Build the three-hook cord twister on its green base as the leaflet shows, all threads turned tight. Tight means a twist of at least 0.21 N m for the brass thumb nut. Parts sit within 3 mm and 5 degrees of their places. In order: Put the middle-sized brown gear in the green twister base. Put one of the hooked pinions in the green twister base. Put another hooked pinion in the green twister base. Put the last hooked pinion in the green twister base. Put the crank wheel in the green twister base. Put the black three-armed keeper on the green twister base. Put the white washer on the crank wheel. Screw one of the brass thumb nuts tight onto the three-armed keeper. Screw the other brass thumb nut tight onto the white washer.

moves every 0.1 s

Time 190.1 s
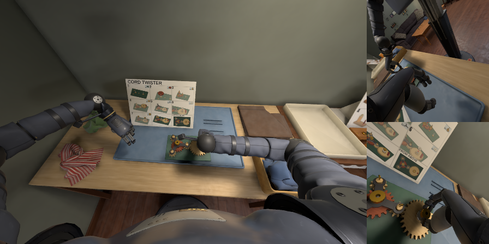C552 R524652333498600500534500594020t515528624i524562626m507563625r490543556l478542551e596600296 L428635328500600500416500555038t515479624i524427626m506426625r490459566l479461560e377568277

R499501499499545498500e457520508
R498501499499533499500e471489526
R499501499499522499500e483472534
R500501499499513499500e489476526
R500500499499506499500
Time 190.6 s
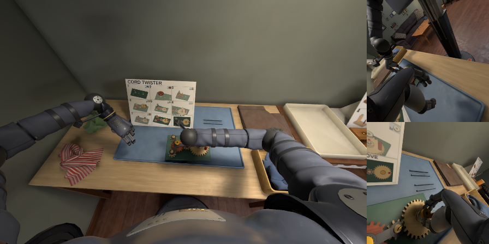C552 R523652332499600501579500561020t513528624i524562626m507563625r490543556l478542551e582597306 L428635328500600500416500555038t515479624i524427626m506426625r490459566l479461560e377568277

Rt506522493i498488496
hold
hold
R499500499t504518495i498490497m499493498
R499500498499499500500t501507498i499496499m500497499
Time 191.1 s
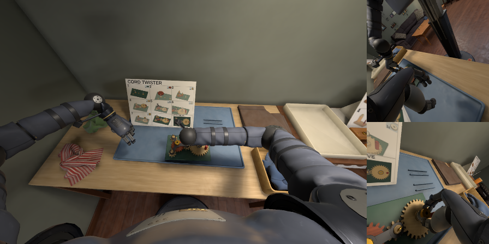C552 R523652332500600501580500560020t515528624i525562626m507563625r490543556l478542551e582596307 L428635328500600500416500555038t515479624i524427626m506426625r490459566l479461560e377568277

R499499498499496500500t499499500i500501500m500501500
R500498499499490500500t499497500i500501500m500502500e506492503
R500495499500480500500t499496500i500502500m500503500
R500493499500469500500t500496500i500503500m500504500
R500496500500457500500t500496500i499508499m500506500r500500503l500499503e532472500
